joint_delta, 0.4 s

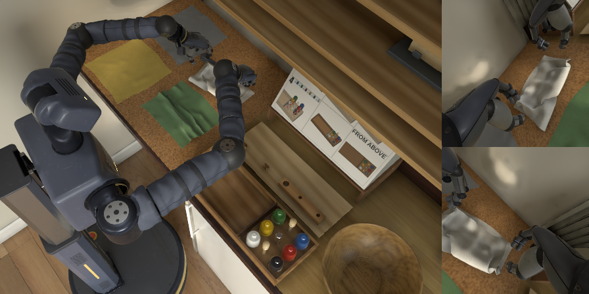R joints 92 2 -95 65 -115 62 -127, 659 89 84, 0 0 -100, 96 29 0, 31, tips 15 24 124, 23 70 125, 6 70 125, -10 40 66, -21 39 59. L joints 67 56 -61 99 62 -68 28, 605 277 83, 0 0 -100, -98 22 0, 31, tips 15 -24 125, 24 -70 126, 6 -70 126, -10 -40 66, -21 -39 60. Torso joints 699. Base. Camera 67 -691 1332, 27 42 -87, 84 -55 0

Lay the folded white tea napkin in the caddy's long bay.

R493513494530483484510499t500500500i500500500m500499500r500500500l500500500 L483510497528475509532501t500500500i500500500m500500500r500500499l500500500 B500500500
